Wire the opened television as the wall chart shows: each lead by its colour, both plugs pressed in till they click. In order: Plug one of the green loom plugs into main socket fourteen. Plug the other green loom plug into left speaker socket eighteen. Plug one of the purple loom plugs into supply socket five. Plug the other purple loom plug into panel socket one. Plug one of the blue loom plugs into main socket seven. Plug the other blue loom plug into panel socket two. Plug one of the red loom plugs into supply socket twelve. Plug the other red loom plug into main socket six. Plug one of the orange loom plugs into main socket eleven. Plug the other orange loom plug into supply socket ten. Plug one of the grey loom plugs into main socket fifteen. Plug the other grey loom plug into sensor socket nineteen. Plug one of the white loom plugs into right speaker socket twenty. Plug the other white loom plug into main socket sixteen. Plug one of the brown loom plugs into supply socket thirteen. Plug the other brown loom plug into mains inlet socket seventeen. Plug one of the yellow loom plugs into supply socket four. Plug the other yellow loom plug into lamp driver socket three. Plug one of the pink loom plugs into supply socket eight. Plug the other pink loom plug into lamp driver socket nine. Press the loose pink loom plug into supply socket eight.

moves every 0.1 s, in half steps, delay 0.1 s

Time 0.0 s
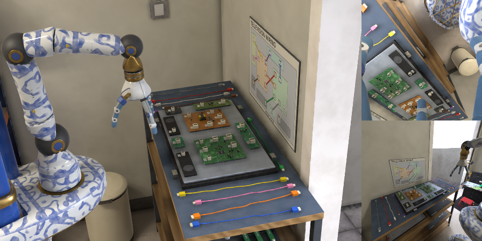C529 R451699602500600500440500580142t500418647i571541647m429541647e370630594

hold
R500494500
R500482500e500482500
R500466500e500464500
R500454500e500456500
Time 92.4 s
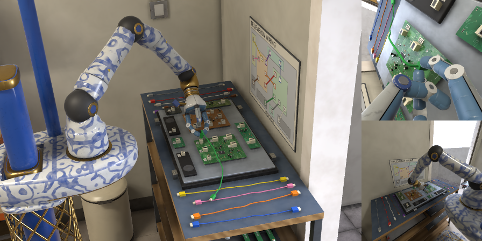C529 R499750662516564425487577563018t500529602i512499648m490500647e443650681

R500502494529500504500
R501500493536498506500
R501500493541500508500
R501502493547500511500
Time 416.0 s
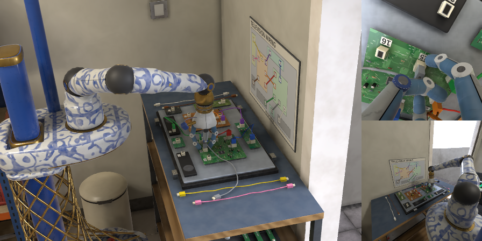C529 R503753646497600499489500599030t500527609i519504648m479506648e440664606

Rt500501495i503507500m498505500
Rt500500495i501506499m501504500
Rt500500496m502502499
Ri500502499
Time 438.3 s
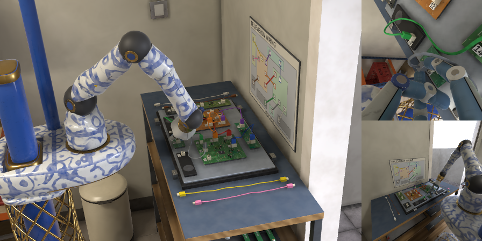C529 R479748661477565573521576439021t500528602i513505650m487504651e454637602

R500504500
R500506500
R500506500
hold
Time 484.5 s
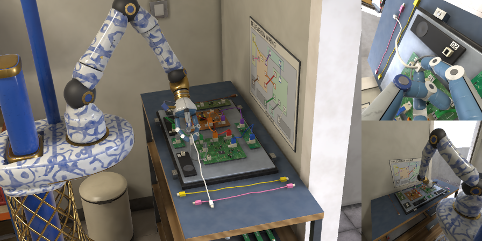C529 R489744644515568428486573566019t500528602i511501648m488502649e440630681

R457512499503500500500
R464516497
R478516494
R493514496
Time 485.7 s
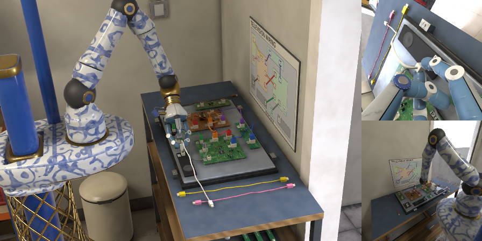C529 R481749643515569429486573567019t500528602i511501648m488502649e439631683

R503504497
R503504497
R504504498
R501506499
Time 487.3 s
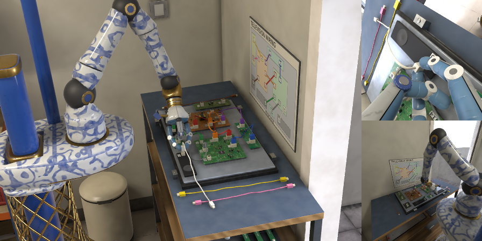C529 R482751642513576437486565575018t500528602i511498647m488499648e441629678

R502502491542500511500
R502502491543500509500
R502504491543500509500
R502504491543500509500
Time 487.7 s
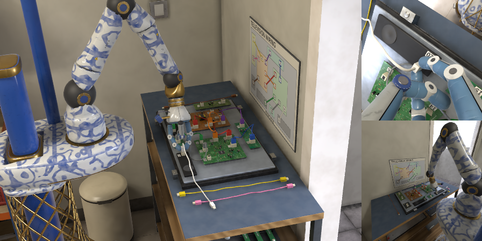C529 R482751642507592462482539590019t500528602i511498647m488498647e439622661

R501504493543500509500
R501502493540500510500
R503502494536500508500
R503504497527500506500
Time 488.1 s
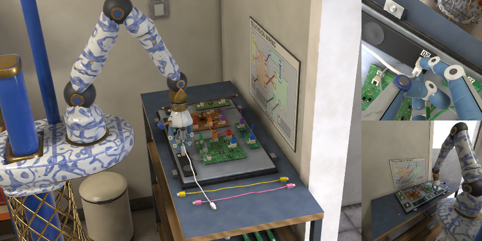C529 R482751641500600490480510598018t500528602i511499648m489499647e439620642

R503502497517500502500
R500502500504500501500
R499502501494500497500
R500502503494500497500
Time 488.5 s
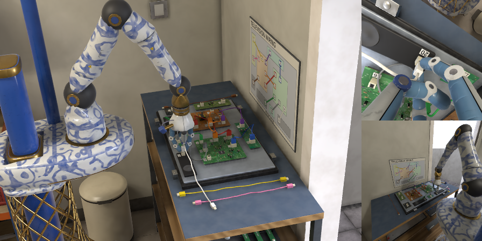C529 R483751641498600502480497598017t500528602i510500648m490499647e440621634

hold
hold
hold
hold
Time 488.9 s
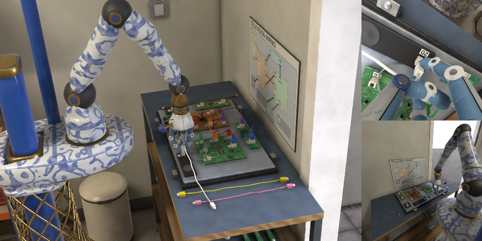C529 R483751641499600500480500598016t500528602i510500647m491499647e439620636

Rt500496507
Rt500489518
hold
Rt500492513
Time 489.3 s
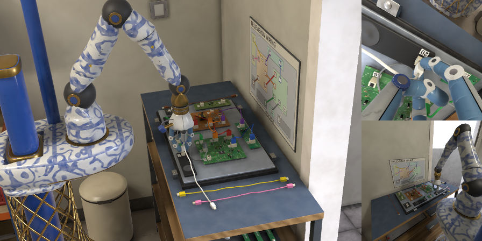C529 R483751641499600500480500598015t500525608i511499648m490499647e439620636

hold
Rt500498504m513502495
Rt500499503
hold
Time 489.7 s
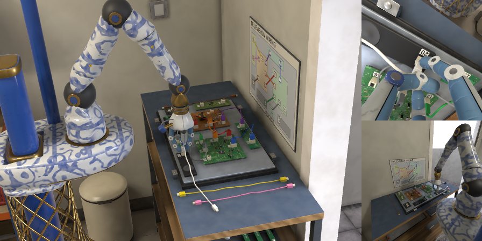C529 R483751641499600500480500598011t500518621i511498648m489498647e439620636

hold
R500504500497498500500
R501506501496498499500
R500508503497500497500
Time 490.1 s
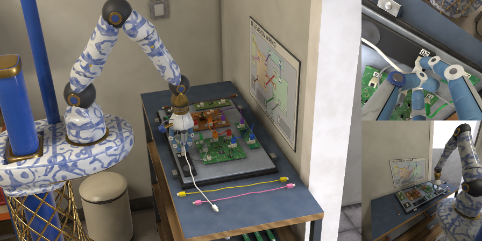C529 R483751641499600498479501598011t500518622i511499648m489498647e440620637

R499508501498504496500
R500510500
R500510500
R500510500501494499500
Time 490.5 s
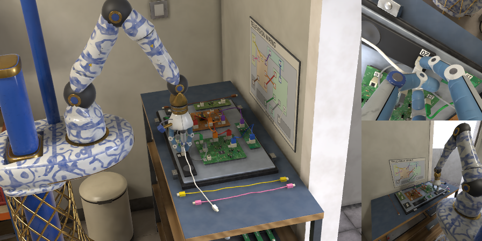C529 R483752641501600497481503598011t500518622i512498648m489498647e439620638

R500512500501488496500
R500512500
R500512500500498503500
R503514500498506509500
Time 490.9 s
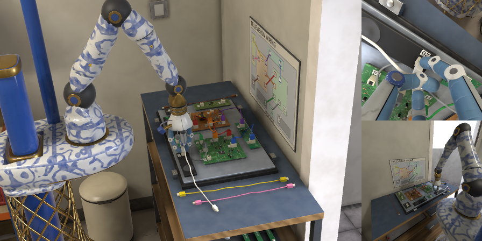C529 R483752641503600498476503597011t500518622i512498647m489498647e439620638

R503514500498512511500
R503514500
R501510499
R499510499501494496500
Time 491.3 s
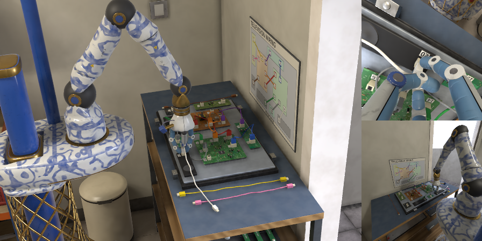C529 R483753641497600496481503598012t500519621i512499648m489498647e442622638

R499512499502490491500
R499512499501496496500t500496500
R501514499500502503500t500491503
Rt500495501
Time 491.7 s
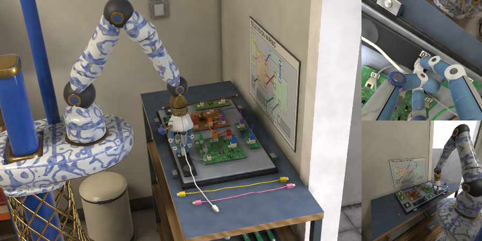C529 R483754641501600497477503597012t500519620i512499647m489498647e441621638

R501512499t500498498
R500508497t500500496
R501506499t500501497
hold
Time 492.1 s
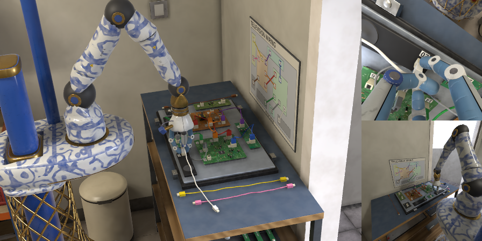C529 R483754641500600497478503597010t500516616i512498647m489498646e441621638

hold
Rt500503502i491501497m508502497
Rt500511487i508505500m492505500
hold
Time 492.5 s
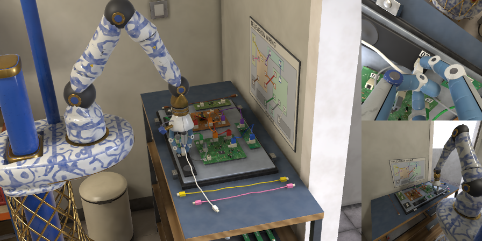C529 R483754641500600497478503597011t500518615i512498648m489498646e441621638

Rt500507489i508505500m492504500
Ri508506499m492505499
Ri505508500m493508501
Ri502507500m496508501
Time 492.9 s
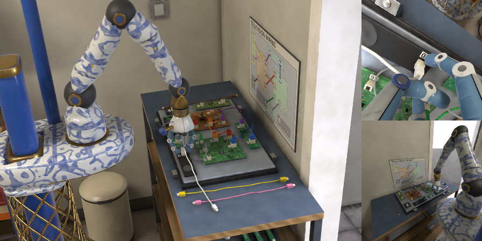C529 R483755641499600497478503597030t500528603i521505647m480504646e442622638

Ri500506500m499507501
hold
hold
R499494504
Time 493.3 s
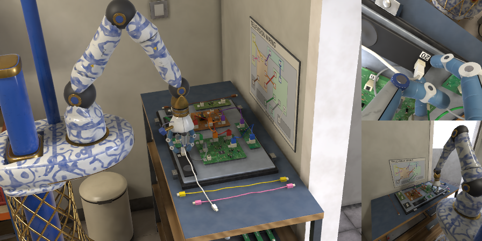C529 R483755641499600497478503597035t500528603i522511647m478511647e442622638

R498486511
R495472520
R493456526
R493434526
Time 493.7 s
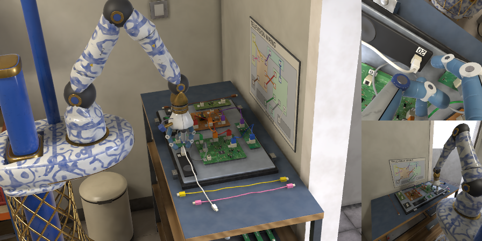C529 R482751644500600497478503598036t500528603i522512647m478512647e439620639

R495414523500502500500
R499410510499510499500
R504414496496522499500
R509428481493538496500
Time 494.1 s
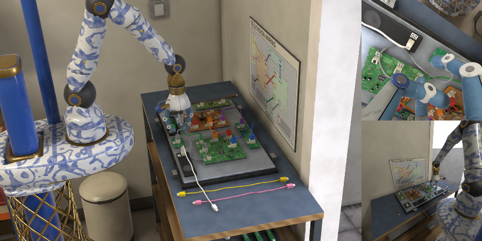C529 R481734648501600496481504598036t500528603i522512647m478512647e424613642

R511446467491552492500
R515462457490562488500
R516476453488568486500
R518486448488570484500
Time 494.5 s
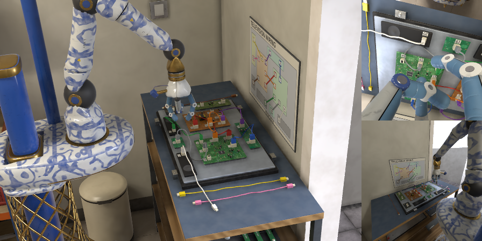C529 R484721640505599488525511596036t500528603i522512647m478512647e416610644

R519494444488572481500
R517502443491570478500
R519506441490570475500
R520506440492570473500
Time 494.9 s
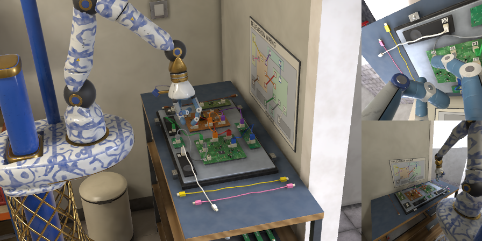C529 R488720629509597478568510573036t500528603i522512647m478512647e417611643

R520506440492570471500
R519508441492568471500
R519508441494566468500
R520508440494566465500
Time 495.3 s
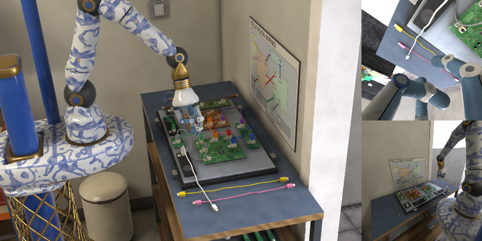C529 R493721614514593466598493521036t500528603i522512647m478512647e422612642

R520506440496566463500
R520506440497564462500
R520508440497562459500
R517514443497558459500
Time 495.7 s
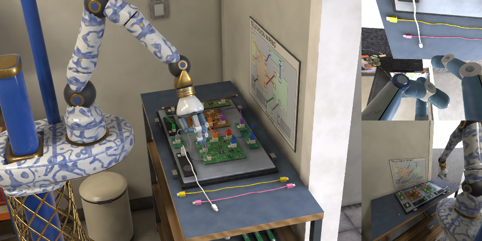C529 R498723600519588456590466473036t500528603i522512647m478512647e427614643

R517520445498554460500
R516532453500544467500
R515546457500534473500
R514558461498526479500
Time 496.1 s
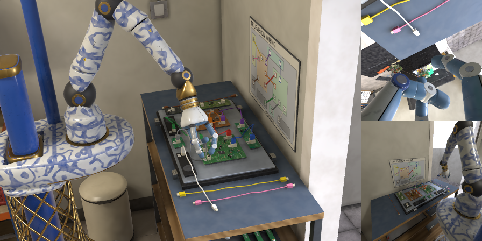C529 R501727590522583448565448445036t500528603i522512647m478512647e435617645

R513566465499520483500
R511570467501516484500
R510570466501516484500
R510562471499516486500
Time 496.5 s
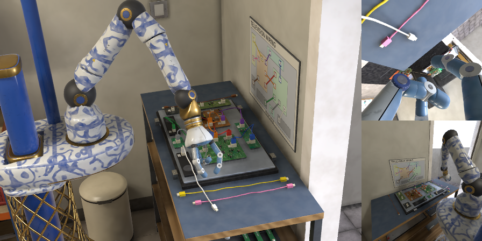C529 R504742581524580445546441434036t500528603i522512647m478512647e451629651

R509550476498512487500
R505536483498508490500
R504522490500504494500
R501510496500502497500
